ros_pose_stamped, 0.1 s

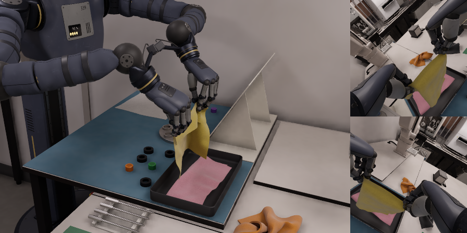R 644 -171 228, -2 23 -97, 97 23 4, 0, tips 16 40 124, 21 48 125, 4 49 127, -13 47 122, -27 49 109. L 616 -20 228, 3 -6 -100, -99 15 -4, 0, tips 15 -39 126, 22 -51 126, 4 -50 125, -13 -47 122, -28 -49 109. Base. Camera 1140 -940 670, -50 76 -41, 83 56 2
right_pose: {position: {x: 0.6444, y: -0.1713, z: 0.2276}, orientation: {x: -0.613, y: -0.782, z: -0.085, w: 0.078}}
right_gripper: {position: 0.0000}
right_thumb: {thumb_x: 0.0160, thumb_y: 0.0395, thumb_z: 0.1245}
right_index: {index_x: 0.0212, index_y: 0.0484, index_z: 0.1250}
right_middle: {middle_x: 0.0036, middle_y: 0.0488, middle_z: 0.1265}
right_ring: {ring_x: -0.0126, ring_y: 0.0470, ring_z: 0.1216}
right_little: {little_x: -0.0271, little_y: 0.0490, little_z: 0.1092}
left_pose: {position: {x: 0.6163, y: -0.0204, z: 0.2275}, orientation: {x: 0.652, y: -0.758, z: 0.033, w: 0.011}}
left_gripper: {position: 0.0000}
left_thumb: {thumb_x: 0.0153, thumb_y: -0.0391, thumb_z: 0.1256}
left_index: {index_x: 0.0223, index_y: -0.0515, index_z: 0.1260}
left_middle: {middle_x: 0.0044, middle_y: -0.0496, middle_z: 0.1253}
left_ring: {ring_x: -0.0128, ring_y: -0.0469, ring_z: 0.1218}
left_little: {little_x: -0.0276, little_y: -0.0493, little_z: 0.1095}
base: {forward: 0.0000, left: 0.0000, turn_left: 0.000}

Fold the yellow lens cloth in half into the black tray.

right_pose: {position: {x: 0.6454, y: -0.1726, z: 0.2478}, orientation: {x: -0.614, y: -0.781, z: -0.084, w: 0.077}}
right_gripper: {position: 0.0005}
right_thumb: {thumb_x: 0.0161, thumb_y: 0.0504, thumb_z: 0.1207}
right_index: {index_x: 0.0203, index_y: 0.0422, index_z: 0.1230}
right_middle: {middle_x: 0.0038, middle_y: 0.0448, middle_z: 0.1243}
right_ring: {ring_x: -0.0126, ring_y: 0.0477, ring_z: 0.1216}
right_little: {little_x: -0.0274, little_y: 0.0495, little_z: 0.1093}
left_pose: {position: {x: 0.6170, y: -0.0196, z: 0.2481}, orientation: {x: 0.650, y: -0.759, z: 0.033, w: 0.012}}
left_thumb: {thumb_x: 0.0159, thumb_y: -0.0537, thumb_z: 0.1208}
left_index: {index_x: 0.0206, index_y: -0.0422, index_z: 0.1228}
left_middle: {middle_x: 0.0046, middle_y: -0.0466, middle_z: 0.1238}
left_ring: {ring_x: -0.0128, ring_y: -0.0475, ring_z: 0.1217}
left_little: {little_x: -0.0275, little_y: -0.0493, little_z: 0.1095}
